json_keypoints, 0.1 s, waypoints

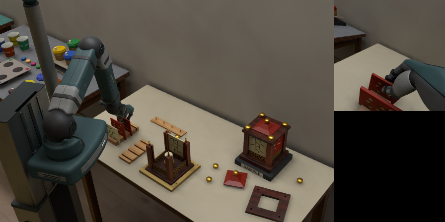R 17 548 85, -32 14 -94, 40 91 0, 2, tips 15 36 125, 24 53 126, 6 54 126. Base. Camera 844 -964 1361, -30 75 -59, 95 32 -7
{"arm": {"points": [56.0, 531.4, 197.8, 12.7, 538.0, 85.4, 21.8, 558.5, 85.4], "thumb": [15.3, 36.1, 124.5], "index": [24.4, 53.4, 126.3], "middle": [6.5, 53.5, 125.9]}, "base": [0.0, 0.0, 0.000]}

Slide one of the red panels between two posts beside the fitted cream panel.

{"arm": {"points": [56.0, 531.7, 207.8, 13.2, 538.9, 95.4, 21.3, 557.6, 95.4], "thumb": [15.9, 41.1, 123.3], "index": [23.7, 50.6, 125.4], "middle": [6.3, 51.0, 125.0]}}
